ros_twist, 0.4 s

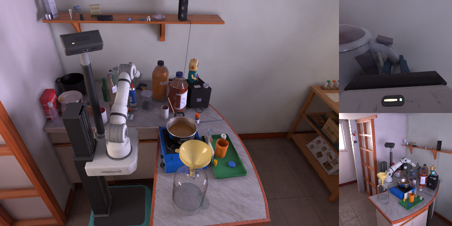R 60 836 1064, -42 84 -33, 83 51 22, 21. Base. Camera 275 -935 2037, 8 77 -63, 100 -7 4

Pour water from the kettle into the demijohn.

twist: {linear: {x: 0.000, y: -0.002, z: -0.031}, angular: {x: 0.00, y: 0.00, z: 0.00}}
gripper: {position: 0.000}
cmd_vel: {linear: {x: 0.000, y: 0.000}, angular: {z: 0.000}}
